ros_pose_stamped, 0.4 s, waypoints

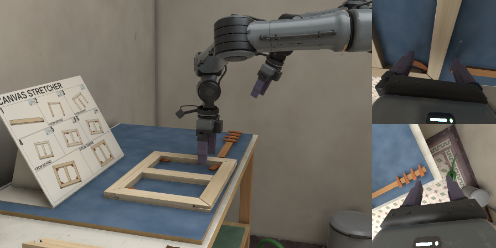R 577 -210 181, 43 3 -90, 8 -100 0, 60. L 531 220 43, 0 0 -100, 32 -95 0, 94. Base. Camera -166 1288 460, 57 -78 -24, -81 -59 1
right_pose: {position: {x: 0.5775, y: -0.2098, z: 0.1811}, orientation: {x: -0.975, y: -0.041, z: -0.218, w: 0.008}}
right_gripper: {position: 0.0598}
left_pose: {position: {x: 0.5312, y: 0.2204, z: 0.0428}, orientation: {x: -0.987, y: -0.160, z: 0.002, w: 0.002}}
left_gripper: {position: 0.0937}
base: {forward: 0.0000, left: 0.0000, turn_left: 0.000}

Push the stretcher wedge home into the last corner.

left_pose: {position: {x: 0.5177, y: 0.2155, z: 0.0258}, orientation: {x: -0.986, y: -0.169, z: 0.001, w: 0.002}}
base: {forward: 0.0001, left: 0.0000, turn_left: 0.000}
